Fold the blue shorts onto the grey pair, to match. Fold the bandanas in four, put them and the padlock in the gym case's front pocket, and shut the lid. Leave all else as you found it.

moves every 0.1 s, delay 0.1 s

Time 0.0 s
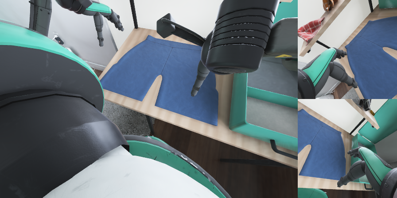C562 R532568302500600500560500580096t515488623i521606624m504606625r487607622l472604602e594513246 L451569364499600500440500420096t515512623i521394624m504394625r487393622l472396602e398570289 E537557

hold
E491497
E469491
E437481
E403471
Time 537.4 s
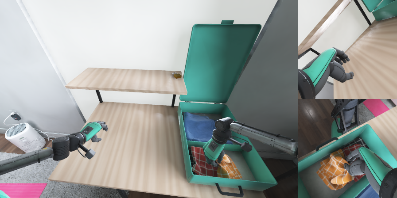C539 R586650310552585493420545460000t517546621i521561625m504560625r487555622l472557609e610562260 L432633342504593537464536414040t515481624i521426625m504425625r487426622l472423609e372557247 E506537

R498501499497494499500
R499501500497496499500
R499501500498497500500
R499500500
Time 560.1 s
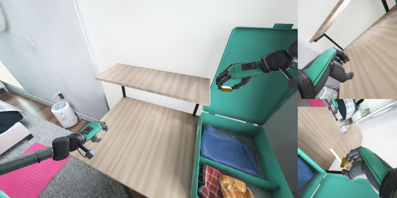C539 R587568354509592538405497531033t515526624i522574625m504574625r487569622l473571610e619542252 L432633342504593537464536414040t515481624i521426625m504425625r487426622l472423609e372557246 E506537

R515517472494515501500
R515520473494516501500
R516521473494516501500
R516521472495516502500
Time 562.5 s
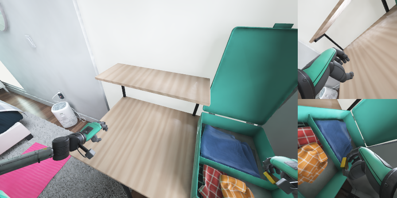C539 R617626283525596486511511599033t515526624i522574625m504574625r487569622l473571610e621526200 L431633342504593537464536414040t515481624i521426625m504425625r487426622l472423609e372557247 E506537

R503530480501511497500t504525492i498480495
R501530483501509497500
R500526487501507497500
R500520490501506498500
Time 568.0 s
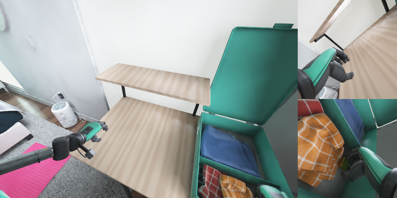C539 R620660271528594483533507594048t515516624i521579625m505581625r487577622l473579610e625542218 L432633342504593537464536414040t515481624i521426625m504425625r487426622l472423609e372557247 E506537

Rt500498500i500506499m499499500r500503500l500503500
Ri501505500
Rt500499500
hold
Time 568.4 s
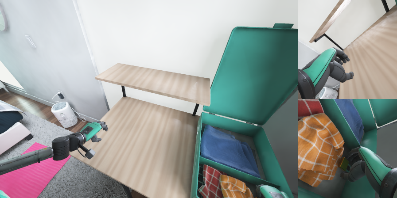C539 R620660271528594483533507594054t515513624i521584625m504580625r487581622l473583610e625542218 L432633342504593537464536414040t515481624i521426625m504425625r487426622l472423609e372557247 E506537

hold
R500499501i500501500
R499497501
R499492501i500499500
R499487500i500496500
R499480501
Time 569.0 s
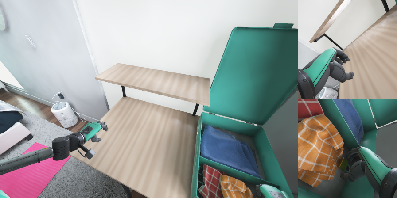C539 R620659272528594483533508594054t515513624i521585625m504580625r487581622l473583610e624541217 L431633342504593537464536414040t515481624i521426625m504425625r487426622l472423609e372557246 E506537

R498475502i500497500
R498473503500501501500
R497472505501501502500
R496471506502500502500
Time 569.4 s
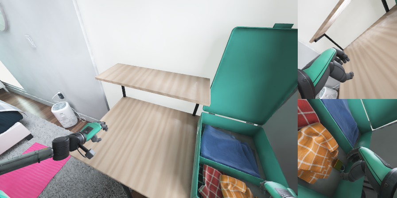C539 R619649272528595483534508594052t515513624i521581625m504580625r487581622l473583610e624536211 L432633342504593537464536414040t515481624i521426625m504425625r487426622l472423609e372557247 E506537

R496471508503499502500
R496472509503499503500
R496472509503500504500
R496473509503500504500
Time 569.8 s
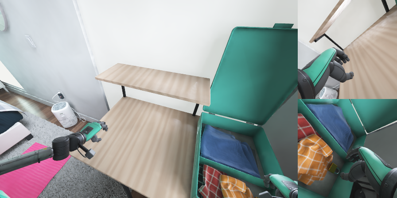C539 R617638276525596486533505594052t515513624i521581625m504580625r487581622l473583610e622530204 L432633342504593537464536414040t515481624i521426625m504425625r487426622l472423609e372557247 E506537

R497475509503500503500
R497480507503499502500
R498485505502499502500
R499491504
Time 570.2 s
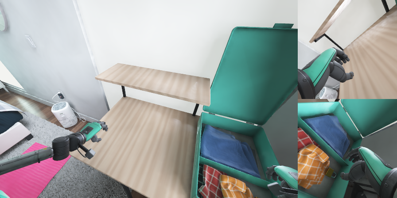C539 R616627279520597490532503595052t515513624i521581625m504580625r487581622l473583610e620525199 L432633342504593537464536414040t515481624i521426625m504425625r487426622l472423609e372557247 E506537

R499495502
hold
hold
hold
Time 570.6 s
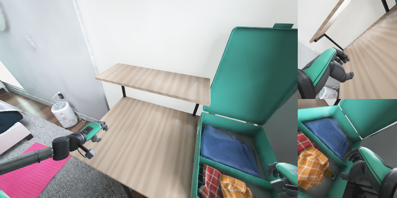C539 R615625280519598491532502595052t515513624i521581625m504580625r487581622l473583610e620524198 L432633342504593537464536414040t515481624i521426625m504425625r487426622l472423609e372557247 E506537

R501499501501500500500
R501496503t500501500i500499500e499502496
R502490506502500501500
R504484511503500501500r500499500l500499500
R506477516505500500500t500505500i500498500m500499500
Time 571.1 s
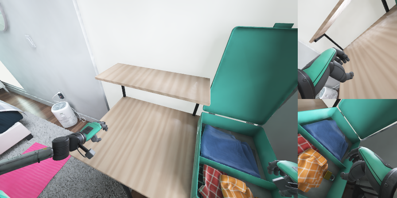C539 R616622282519598493532500595051t515514624i521580625m504580625r487581622l473583610e619524196 L431633342504593537464536414040t515481624i521426625m504425625r487426622l472423609e372556247 E506537

R507472520506500500500t500501500r500498500
R507468522507500501500t500504500i500498500l500499500
R508467523507500501500t500499500m500498500
R508466523507500500500l500499500
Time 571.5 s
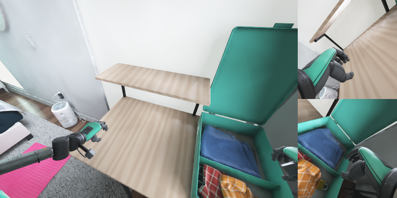C539 R619610291518598502531492595047t515517624i521578625m504579625r487579622l473581610e618523195 L432633342504593537464536414040t515481624i521426625m504425625r487426622l472423609e372556247 E506537

R509466523507500500500t500499500i500499500r500499500
R508466523507500500500l500498500
R507466523508499500500m500501501r500498500l500499500
R506466522508499500500t500505500i500498500m500499501l500499500
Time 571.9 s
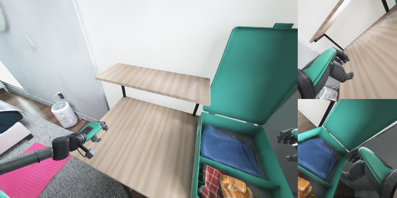C539 R622596300518598512531483593046t515516624i521577625m504578625r487578622l473580610e617521194 L432633342504593537464536414040t515481624i521426625m504425625r487426622l472423609e372556247 E506537

R505465522507500500500t500501500i500499500
R504465521506501500500t500504500i500498500m500498500l500499500
R503465521506501500500t500499500i500499500
R502464521507500500500i500501500e503506506
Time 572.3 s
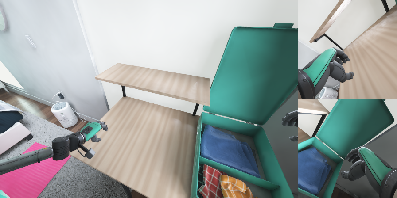C539 R624582310518596521531474591042t515519624i521575625m504576626r487577622l473579610e618521195 L432633342504593537464536414040t515481624i521426625m504425625r487426622l472423609e372556247 E506537

R503464521507500500500t500499500i500501500r500499500l500499500e504508507
R502464521507500500500
R503464521506500499500t500501500m500499500
R502465521506500499500i500499500
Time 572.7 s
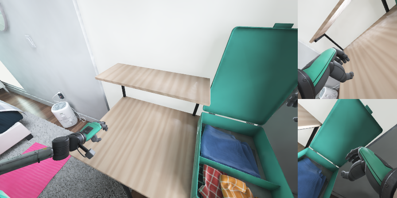C539 R625567319518594530531466588043t515518625i521576625m504576626r487576622l473578610e620524198 L432633342504593537464536414040t515481624i521426625m504425625r487426622l472423609e372557247 E506537

R502465521506501500500i500499500r500499500l500499500
R502465521507501500500
R502464521507500500500t500501500m500499500
R503464521507500499500i500499500
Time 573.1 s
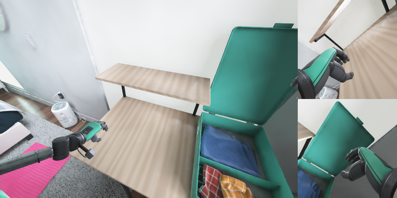C539 R626552328519591538532458585042t515519625i521575625m504575626r487575622l473578610e622527204 L432633342504593537464536414040t515481624i521426625m504425625r487426622l472423609e372557247 E506537

R503465522506501499500r500499500l500499500
R502466523506501499500
R502466524506500499500t500501500m500499500
R502467525506501499500i500499500
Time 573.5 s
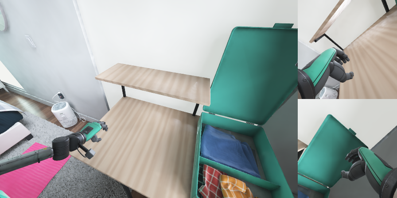C539 R627537337520587546532450581040t515519625i521574625m504574626r487575622l473577610e624530214 L432633342504593537464536414040t515481624i521426625m504425625r487426622l472423609e372557247 E506537

R502468526505501498500i500499500r500499500l500499500
R502468526505501498500i500499500
R502468526505501498500m500499500
R502468527505501498500t500501500i500499500l500499500
